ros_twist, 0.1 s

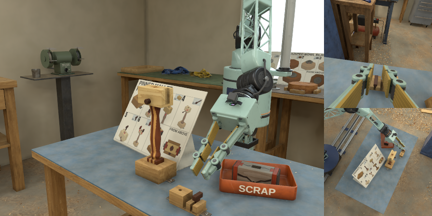R 1074 425 116, 81 0 -59, 0 -100 0, 24. Base. Camera 1706 853 463, -72 -66 -23, -68 74 0

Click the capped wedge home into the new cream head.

twist: {linear: {x: 0.002, y: 0.001, z: -0.016}, angular: {x: 0.00, y: 0.00, z: 0.00}}
gripper: {position: 0.024}
cmd_vel: {linear: {x: 0.000, y: 0.000}, angular: {z: 0.00}}
